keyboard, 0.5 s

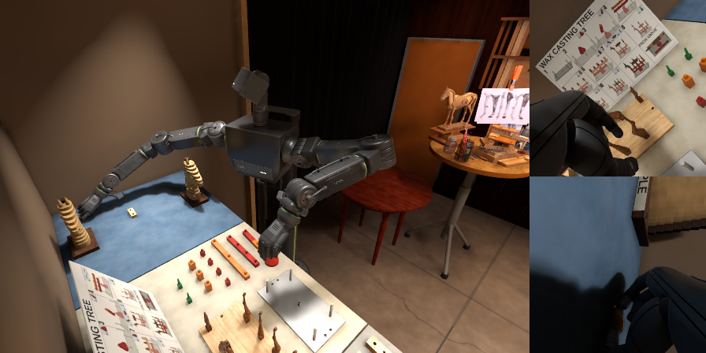R -849 787 1002, -70 71 2, -3 0 -100, 15, tips 14 20 91, 14 59 92, 5 36 63, -8 34 56, -18 33 50. L 6 586 559, 0 100 0, 80 1 60, 15, tips 13 -20 104, 12 -59 105, 5 -36 62, -8 -34 55, -18 -33 50. Base. Camera 789, -1 51 86, 100 2 0

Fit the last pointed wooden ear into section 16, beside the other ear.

R> a1 s1 x7 thumb 1 5 0 index 1 -5 0 L> x1
